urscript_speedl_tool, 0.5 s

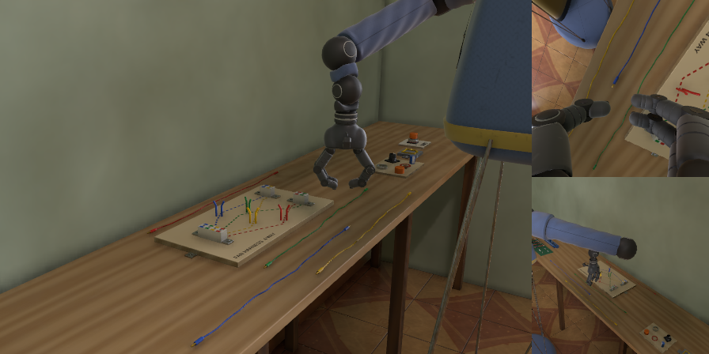R 207 487 1422, 0 100 0, -99 0 14, 28, tips 0 -26 158, 15 25 160, -15 25 160. Base. Camera 604, 0 31 95, 100 0 0

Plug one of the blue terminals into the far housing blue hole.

speedl(in_tool([-0.003, -0.028, 0.024, 0.00, 0.00, 0.30]), a=5)
rq_move(208)
set_thumb([0.000, 0.000, 0.000])
set_index([0.000, 0.000, 0.000])
set_middle([0.000, 0.000, 0.000])
set_base([0.000, 0.000, 0.000])
